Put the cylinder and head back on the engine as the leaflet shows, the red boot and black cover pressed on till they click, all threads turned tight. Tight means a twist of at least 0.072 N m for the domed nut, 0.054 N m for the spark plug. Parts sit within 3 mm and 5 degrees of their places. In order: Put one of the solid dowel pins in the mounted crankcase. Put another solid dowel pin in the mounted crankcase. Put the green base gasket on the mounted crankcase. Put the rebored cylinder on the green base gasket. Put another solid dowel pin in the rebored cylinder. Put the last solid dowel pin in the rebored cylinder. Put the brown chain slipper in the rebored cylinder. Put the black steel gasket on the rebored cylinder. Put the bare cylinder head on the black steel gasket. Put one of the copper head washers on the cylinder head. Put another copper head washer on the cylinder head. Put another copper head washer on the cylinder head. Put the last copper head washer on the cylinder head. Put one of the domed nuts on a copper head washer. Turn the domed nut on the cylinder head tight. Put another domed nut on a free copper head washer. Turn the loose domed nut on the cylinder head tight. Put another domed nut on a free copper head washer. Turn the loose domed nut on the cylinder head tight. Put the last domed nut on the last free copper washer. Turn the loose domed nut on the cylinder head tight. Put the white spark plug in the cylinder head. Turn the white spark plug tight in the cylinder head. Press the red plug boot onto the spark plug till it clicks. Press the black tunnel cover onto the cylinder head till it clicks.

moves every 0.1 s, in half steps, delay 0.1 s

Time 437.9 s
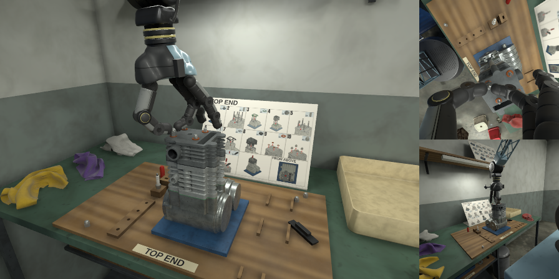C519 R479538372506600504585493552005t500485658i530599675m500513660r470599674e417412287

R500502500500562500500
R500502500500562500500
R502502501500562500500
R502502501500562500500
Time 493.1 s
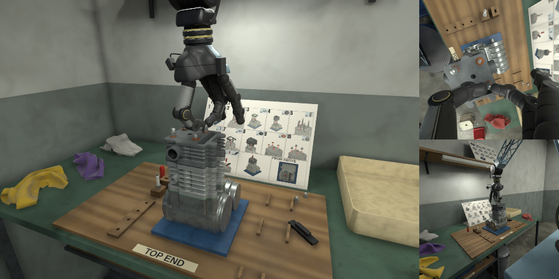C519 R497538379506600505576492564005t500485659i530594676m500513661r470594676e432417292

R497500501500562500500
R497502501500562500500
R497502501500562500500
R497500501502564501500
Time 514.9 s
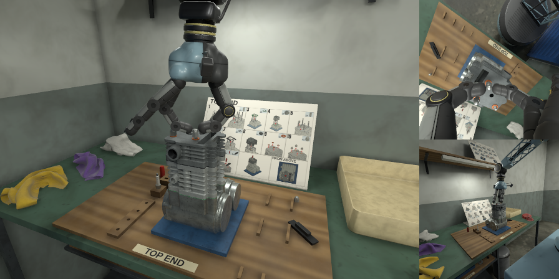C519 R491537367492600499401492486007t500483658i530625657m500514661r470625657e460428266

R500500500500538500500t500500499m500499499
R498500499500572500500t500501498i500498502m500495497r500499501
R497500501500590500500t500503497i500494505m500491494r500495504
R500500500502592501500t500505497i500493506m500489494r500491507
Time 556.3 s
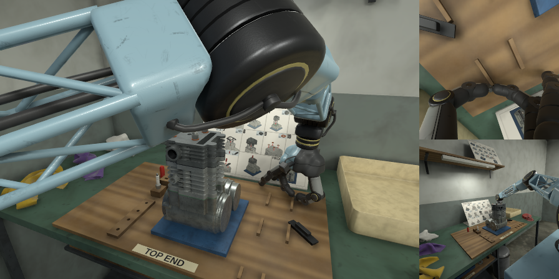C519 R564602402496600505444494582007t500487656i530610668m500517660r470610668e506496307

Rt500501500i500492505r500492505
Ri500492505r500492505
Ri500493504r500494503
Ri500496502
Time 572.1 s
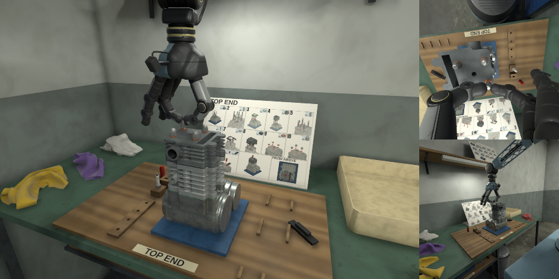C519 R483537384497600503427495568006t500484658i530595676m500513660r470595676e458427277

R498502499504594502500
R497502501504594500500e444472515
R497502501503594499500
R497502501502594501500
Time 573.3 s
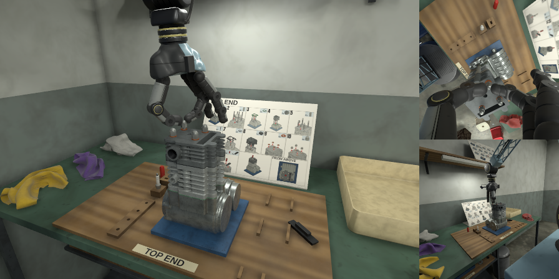C519 R484537384507600503589492544006t500484657i530595676m500513660r470595676e434417289

R497502501500586500500
R497502501500588500500
R497502501500588500500
R497502501500588500500e499502518
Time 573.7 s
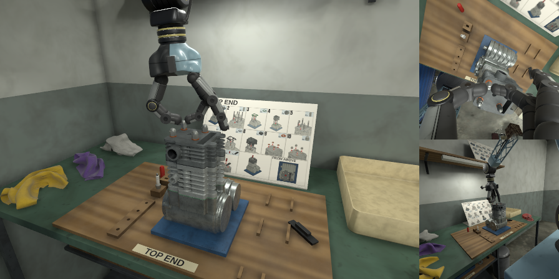C519 R484537384508600498598492484006t500485657i530595676m500514660r470595676e431417293

R497502501500590500500
R497502501500592500500
R497502501500594500500
R497502501500594500500
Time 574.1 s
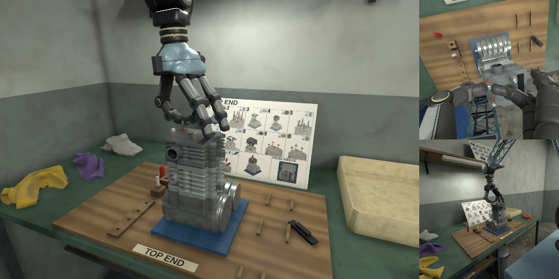C519 R484537384505600494569492428006t500485657i530595676m500514660r470595676e430417297

R497504501500594500500
R497504501500594500500e500504512
R496502500500594500500
R497502501500594500500
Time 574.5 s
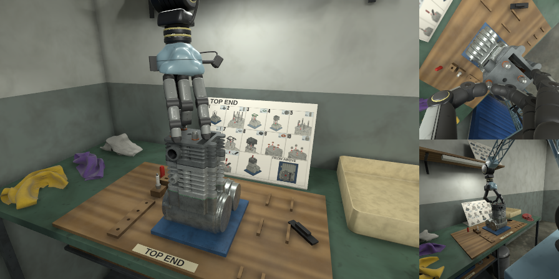C519 R484537384501600492510492401006t500485657i530595676m500514660r470595676e430418300

R496504500500582500500t500504498m500493497
R496504500500552500500t500501499m500498499
Rt500499500m500501500
R497502501500498500500
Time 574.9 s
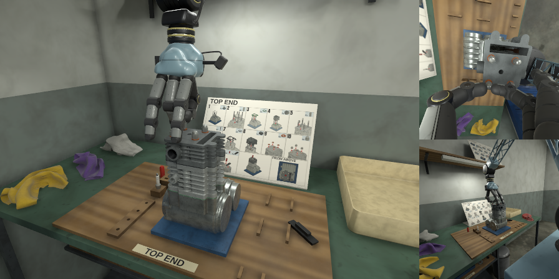C519 R483537384498600492463492407006t500484657i530595676m500513660r470595676e429418301

R500502500500478500500t500499500m500502500
R501500498500448500500t500498500m500502500
R500500500500422500500t500497500m500503500e511500488
R500498500500408500500t500498500
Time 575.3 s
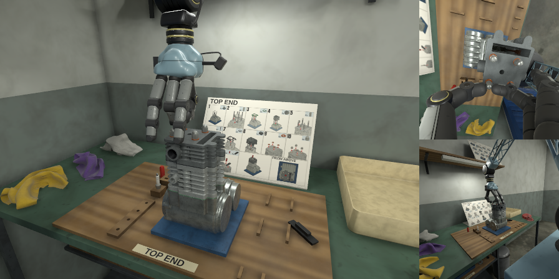C519 R483537384499600492486492401009t500483657i530595676m500515660r470595676e430418300

R500500500500406500500i500511494r500511494
R500500500500408500500i500517490r500517491
R500498500500408500500i500522486r500517490
R501498498500408500500i500516489r500515490
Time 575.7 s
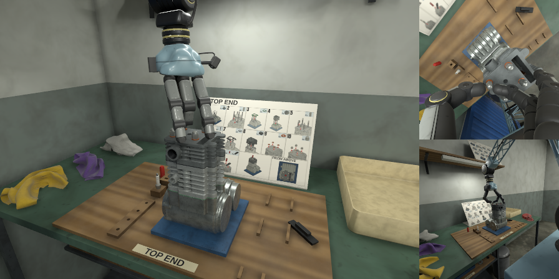C519 R483537384504600493550492414012t500481657i530607670m500517660r470607670e430418297

R498500499498408499500i500513490r500513490
R498500499500410500500e507496479
R500498500500412500500i500505496r500507495
R503498499500412500500r500504497
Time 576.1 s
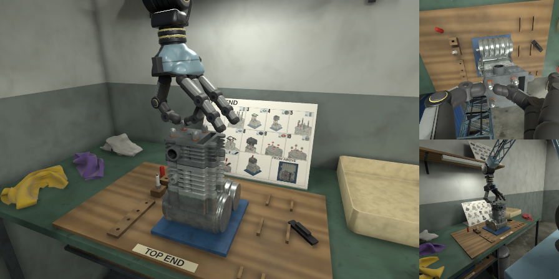C519 R483537384507600497592492462013t500481657i530623659m500517660r470621659e431417293

R499500502500412500500
R497500501500412500500
R501500498500412500500r500503497e513500475
R501498498500412500500
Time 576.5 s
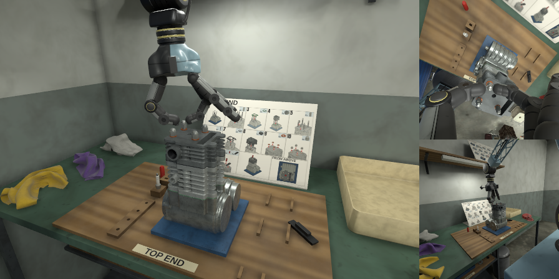C519 R483537384508600501597492523013t500481657i530625657m500517660r470621660e433417290

R501500498500412500500
R501500498500412500500
R500500500500412500500e529506477
R502500501500412500500
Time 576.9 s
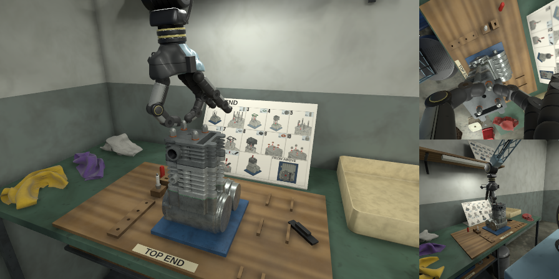C519 R483537384505600506564492576013t500481657i530624657m500517660r470622659e437417285

R503500499500412500500
R501500498500412500500t500499501
R501502498500410500500e547518476
R501500498500408500500
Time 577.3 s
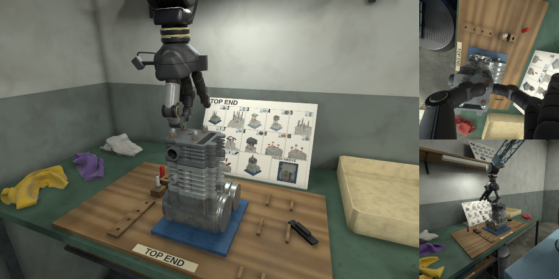C519 R483537384501600508507492599013t500481657i530624657m500517660r470622659e445420281

R501500498500408500500
R501500498500408500500e560530478
R500500500500408500500
R502500501498408499500
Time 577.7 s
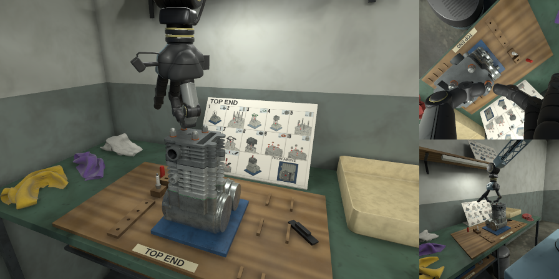C519 R483537384496600507444492583013t500481658i530624657m500517660r470622659e456426276

R500500500498408499500
R500500500498408499500e568546487
R503500499499408502500
R500500500499408502500
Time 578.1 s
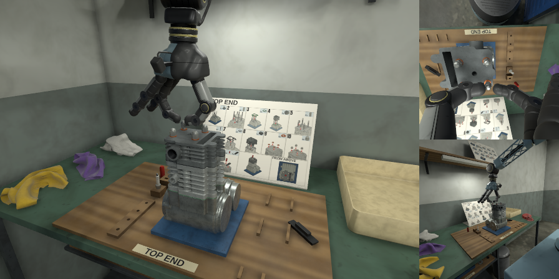C519 R483537384493600503405493531013t500481658i530624657m500517660r470622659e470434273

R499500502500408500500
R498500499500430500500
R501500498498466499500
hold
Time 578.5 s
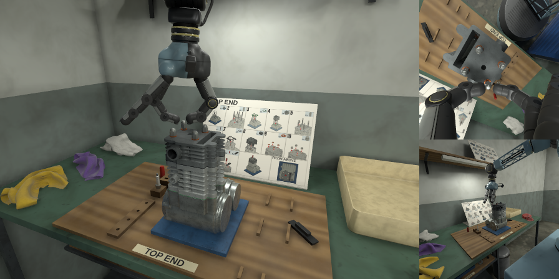C519 R483537384492600498403492476013t500481658i530624657m500517660r470622659e478441273

hold
Rm500499500r500502498
R502502501t500504500m500496500
R499500502502500501500t500505500m500495500
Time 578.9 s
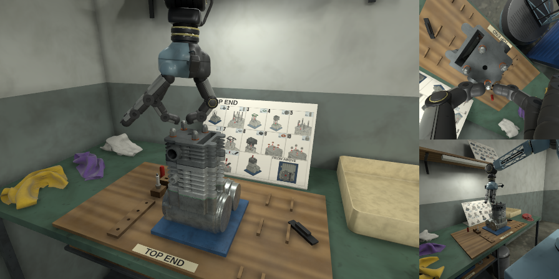C519 R483537384493600498403492476013t500481658i530624657m500517660r470622659e477441273

R499500502502502501500m500495500
R500500500500508500500t500499500m500495500
R498500499500538500500t500500499m500499499
R498500499500572500500t500502498i500499501m500496497r500502498
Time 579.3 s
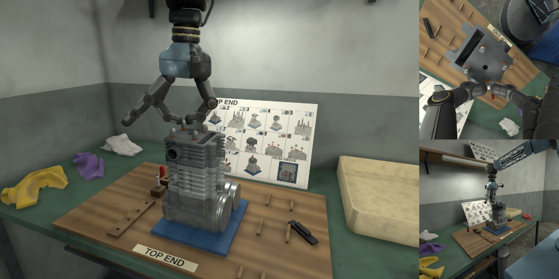C519 R483537384492600498402492480006t500483658i530624657m500512661r470621660e476439273

R500500500500590500500t500505497i500496504m500493495r500499501e449460502
R499500502500592500500t500506497i500491507m500490495r500495504
R500500500502592501500i500491507r500492506
R500498500502594501500t500506497i500492506r500492506
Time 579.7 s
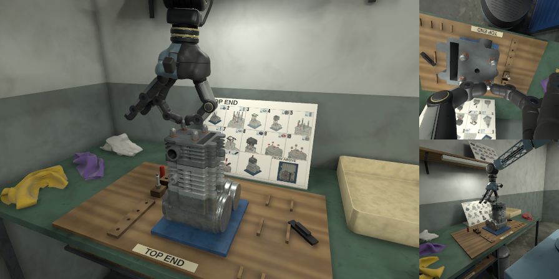C519 R483537384493600503409492541006t500483658i530618663m500512660r470618663e464431274

R500498500502594501500i500492506r500492506
R500500500500592500500i500492505r500492505e440464518
R500500500500592500500i500492505r500494504
R500500500499592502500i500492505r500497501
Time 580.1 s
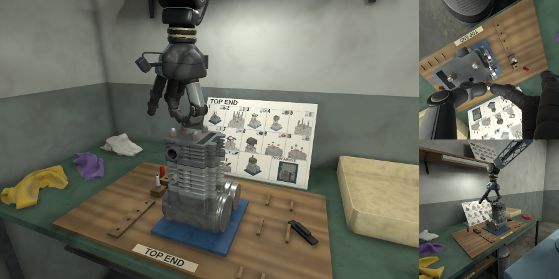C519 R483537384497600507454492588005t500483658i530608669m500512660r470607671e451423278

R498500499500594500500i500492505r500496502
R498500499500592500500
R498500499500590500500r500494503e458484518
R498500499502590501500
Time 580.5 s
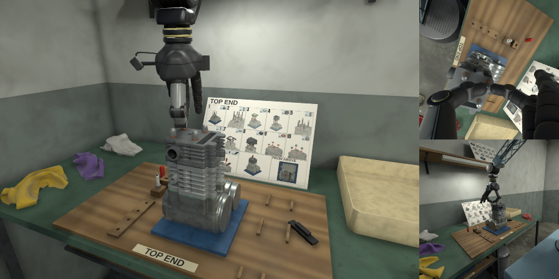C519 R484537384502600508518492598005t500484658i530600674m500512661r470603673e441419283

R498500499502590501500r500495502
R498500499500588500500r500496502
R497500501499586502500m500490494r500496502
R497500501499586502500
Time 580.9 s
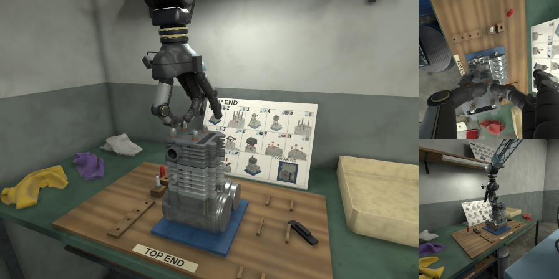C519 R484537384506600506573492568005t500484658i530600675m500512661r470597675e434417287

R497500501500584500500e487498516
R496500500500584500500
R496502500500584500500
R496502500499586502500
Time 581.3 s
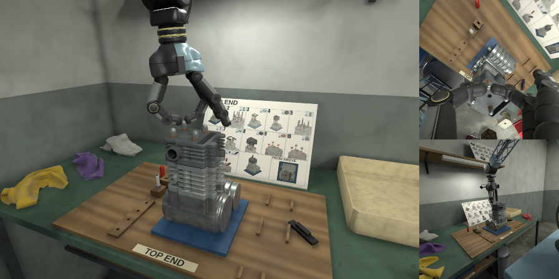C519 R484537384508600502599492514005t500484658i530600675m500513661r470595676e432416291

R497502501499588502500
R497502501500588500500
R497502501500590500500e499504518
R497502501500590500500
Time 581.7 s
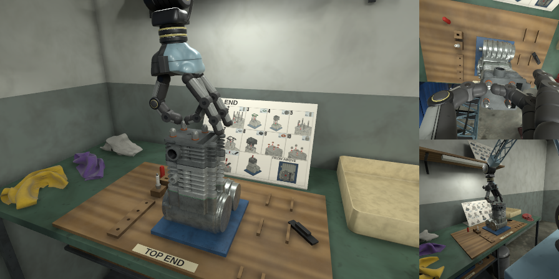C519 R484537384507600497588492454005t500484658i530600675m500513661r470595676e430417295

R497502501499592502500
R496502500499592502500
R496502500499594502500
R496502500500594500500e501504514
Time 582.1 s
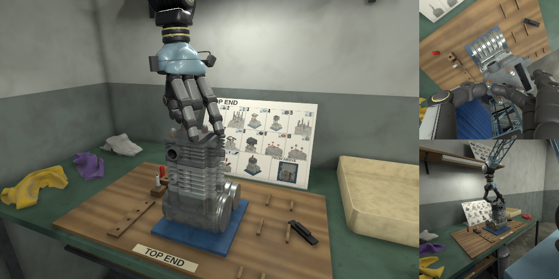C519 R484537384503600493541493409005t500484658i530600675m500513661r470595676e430418298

R497502501500592500500
R497502501500592500500
R497502501499582502500t500504498m500493496
R497502501499552502500t500501499m500498499
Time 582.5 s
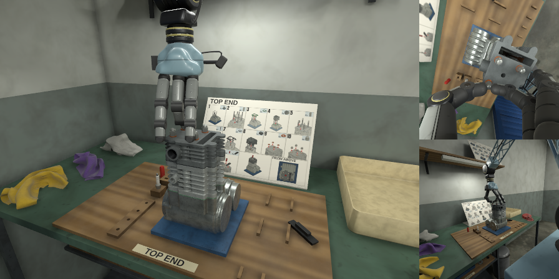C519 R484537384498600493477493403005t500484658i530600675m500513661r470595676e429418301

Rt500499500m500501500
R497502501500496500500
R500502500500478500500t500499500m500502500
R501500498500448500500t500498500m500502500
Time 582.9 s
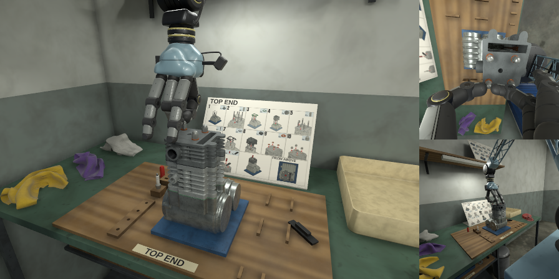C519 R483537384497600493465492407007t500484658i530600675m500513661r470595676e429418301

R500500500500422500500t500497500m500503500
R499500502501408498500i500506497m500503500r500507497e508498486
R500500500499406497500i500514491r500517491
R501498498498406499500i500518488r500517490
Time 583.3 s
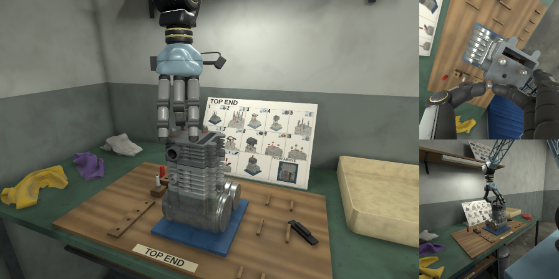C519 R483537384501600493519493402012t500481658i530603673m500517661r470599675e430418299

R500498500500408500500i500515489r500513491
R500500500500408500500i500511491m500500499r500509493
R499500497500408500500r500511491e503498479
R498500499500410500500i500505496r500509492
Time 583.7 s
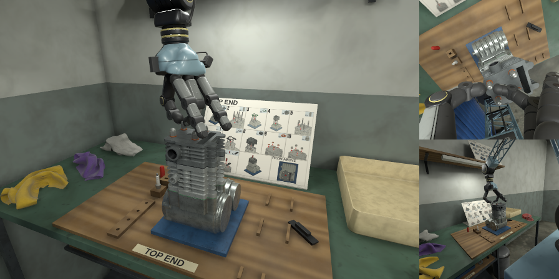C519 R483537384506600494575492434013t500481658i530618663m500517660r470616664e431417296

R500498500501412498500i500503497
R500498500501412498500i500505496r500503497
R499500502500412500500i500505496e512498479
R500500500500412500500i500505496
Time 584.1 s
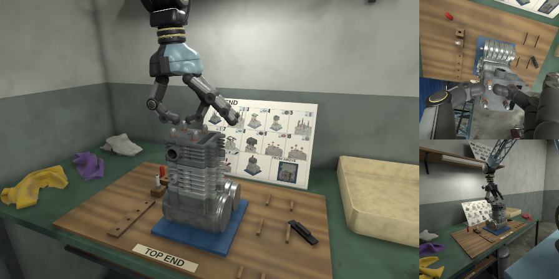C519 R483537384508600499599492492013t500481658i530619662m500517660r470624657e431417292

R503500499500412500500i500504496r500501500
R499500497500412500500
R498500499500412500500i500502498
R501500498500412500500i500504496e526504478
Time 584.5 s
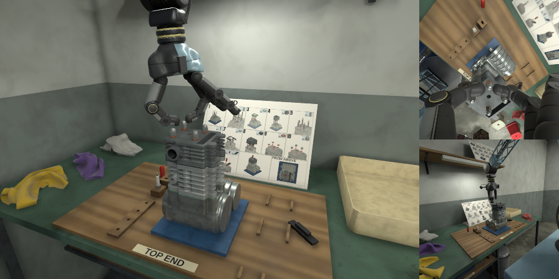C519 R483537384507600504585492552013t500481658i530621660m500517660r470625656e434417288

R500500500500412500500
R503500499500412500500
R502500501500412500500i500503497
R504502497500412500500e542516477
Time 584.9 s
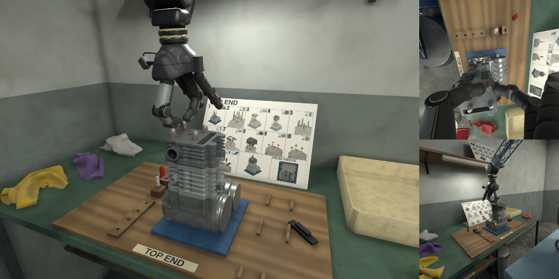C519 R483537384503600507538492592012t500481657i530622660m500517660r470625657e440418283

R502504496500410500500
R501502498500408500500
R500498500500406500500i500503497e556524476
R500500500500408500500
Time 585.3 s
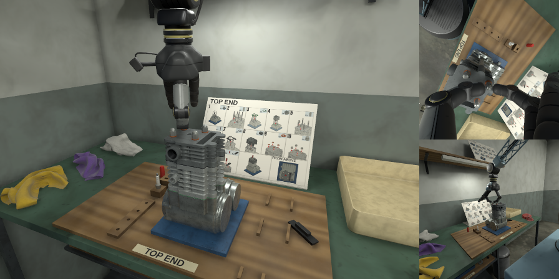C519 R483537384498600508475492596013t500481658i530621660m500517660r470625657e450422279

R503500499500408500500
R500500500500408500500i500503497e564538483
R500500500500408500500
R503502499500408500500i500503497
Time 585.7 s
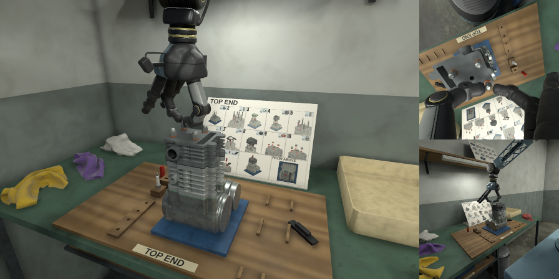C519 R483537384494600505421492561013t500481658i530619662m500517660r470625657e462429275

R500500500498408499500i500503497e564546492
R499502502498408499500i500503497
R500502500500408500500i500503497
R500500500500432500500
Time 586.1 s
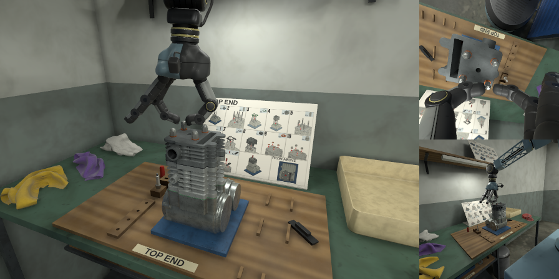C519 R483537384492600500400492499013t500481658i530617664m500517660r470625657e475439273

R500500500500466500500
hold
hold
Ri500509492
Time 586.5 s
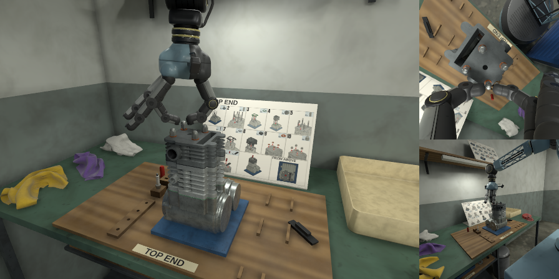C519 R483537384492600498403492476013t500481658i530616665m500517660r470625657e477441273

R498498499t500504500m500496500
Rt500505500m500495500
R501498498
R501500498498508499500t500499500m500495500
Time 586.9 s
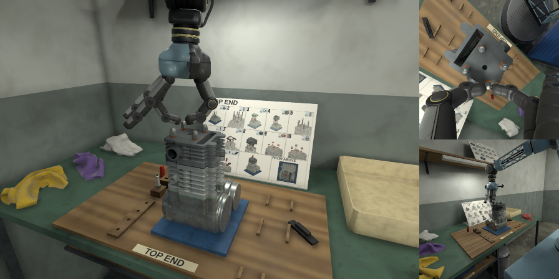C519 R483537384492600498403492476007t500483658i530620661m500514660r470625657e477441273

R498500499498538499500m500495500
R497500501500570500500t500501499i500504496m500498499e459464500
R500500500503590499500t500504498i500502499m500496497r500497503
R502500501500594500500t500507496i500497502m500493495r500493506
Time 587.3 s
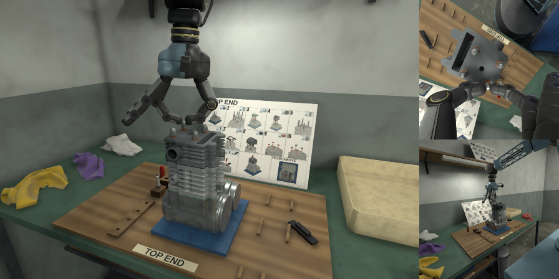C519 R483537384492600500401492509006t500482658i530620661m500511660r470625657e470434274

R500500500500594500500i500494505m500491495r500491508e441458509
R499500502500592500500t500507497i500492506r500492506
R500500500503592499500i500492506r500492506
R500500500502592501500t500506497i500493505r500493505
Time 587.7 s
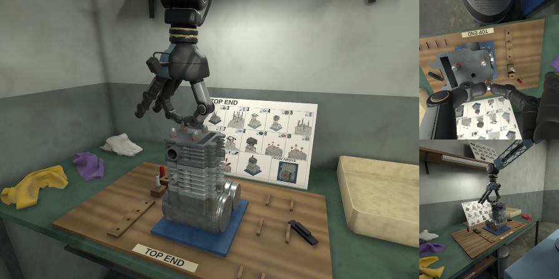C519 R483537384494600505428493569006t500483658i530614666m500512660r470613666e457426276

R500500500500594500500e443470517
R500500500500594500500
R500500500500592500500
R500500500502592501500i500501499r500502499
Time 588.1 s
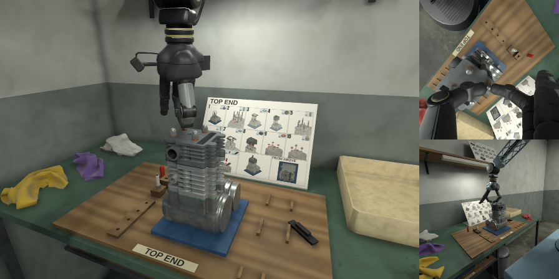C519 R483537384499600508486492599006t500484658i530606671m500513660r470606671e445420281

R500500500502590501500
R500500500500590500500
R500500500500588500500e471490520
R500500500500588500500
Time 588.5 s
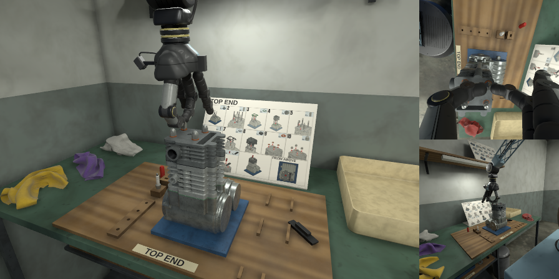C519 R483537384504600507548493587005t500484658i530603674m500513660r470608670e437417285

R499500497500588500500
R499500497500586500500
R499500497501584498500
R499502497500584500500e490500515
